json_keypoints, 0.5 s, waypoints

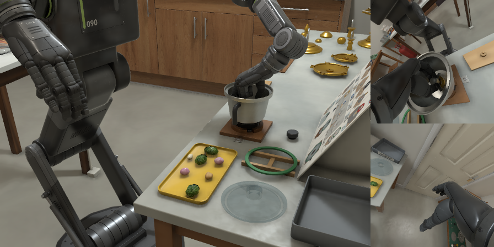R 424 -379 320, 0 0 -100, 100 0 0, 96, tips 15 -12 123, 21 106 124, 4 106 125, -13 107 122, -28 104 102. L 411 239 87, 0 -1 -100, 89 46 -1, 15, tips 19 -32 124, 23 -62 125, 6 -63 125, -11 -43 56, -22 -42 51. Base. Camera 991 -700 584, -59 67 -46, 76 65 -3
{"right": {"points": [424.3, -378.8, 440.0, 366.0, -378.9, 320.1, 482.0, -378.7, 319.9], "thumb": [14.9, -12.0, 123.1], "index": [21.1, 105.6, 124.2], "middle": [4.0, 106.3, 125.3], "ring": [-12.5, 106.7, 121.6], "little": [-28.1, 104.4, 102.2]}, "left": {"points": [411.8, 239.8, 206.6, 427.1, 247.0, 86.5, 395.6, 230.9, 86.7], "thumb": [18.5, -32.0, 123.7], "index": [23.1, -62.4, 125.2], "middle": [6.3, -62.5, 124.9], "ring": [-10.5, -42.7, 55.8], "little": [-22.0, -41.8, 50.7]}, "base": [0.0, 0.0, 0.000]}

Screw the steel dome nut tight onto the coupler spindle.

{"right": {"points": [424.4, -379.0, 439.9, 366.1, -379.0, 320.1, 482.1, -378.8, 319.7]}, "left": {"points": [411.4, 238.2, 205.8, 421.6, 242.2, 85.9, 402.2, 235.4, 85.8], "thumb": [14.1, -59.1, 112.7], "index": [21.0, -47.2, 119.7], "middle": [5.8, -50.0, 119.4], "ring": [-10.6, -42.3, 56.0], "little": [-21.3, -41.0, 51.2]}}
